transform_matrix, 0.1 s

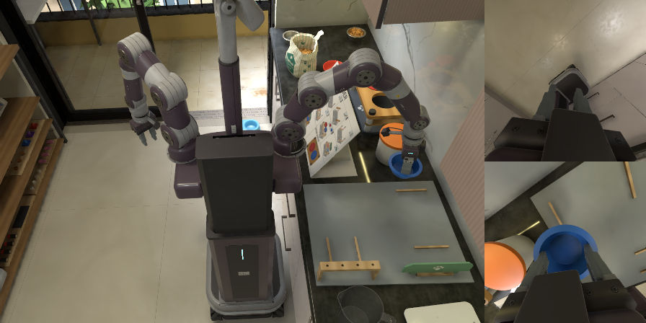R -9 -609 170, -5 -11 -99, -94 34 1, 71. L 241 366 110, 0 0 -100, 64 -77 0, 36. Base. Camera -868 -26 1260, 64 0 -77, -4 -100 -4
right matrix: -0.336 -0.941 -0.046 -0.009 -0.935 0.339 -0.106 -0.609 0.116 0.008 -0.993 0.170; gripper: 0.071
left matrix: 0.770 0.639 0.004 0.241 0.639 -0.770 0.000 0.366 0.003 0.003 -1.000 0.110; gripper: 0.036
base: 0.000 0.000 0.000

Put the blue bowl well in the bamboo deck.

right matrix: -0.245 -0.969 -0.033 0.030 -0.962 0.247 -0.116 -0.648 0.121 0.003 -0.993 0.192; gripper: 0.078
left matrix: 0.770 0.639 0.004 0.241 0.639 -0.770 0.000 0.366 0.004 0.003 -1.000 0.110
